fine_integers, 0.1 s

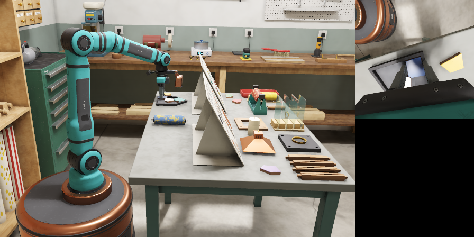R 555 244 28, 0 0 -100, 43 90 0, 42. Base. Camera 1 -1573 600, 32 88 -36, 94 -34 2
55469,24366,2802,6863,30628,-8,4166,0,0,0

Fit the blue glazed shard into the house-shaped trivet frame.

55482,24360,2780,6867,30627,-28,5666,0,1,0
